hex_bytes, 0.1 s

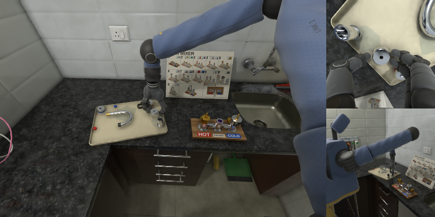R -51 578 575, -1 100 0, -87 -1 49, 53, tips 0 -38 177, 15 37 178, -15 38 178. Base. Head -6 44. Camera 619, 0 70 72, 100 0 0

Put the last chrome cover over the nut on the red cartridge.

800800800800800800A58800800800800800800800800800800800800800800
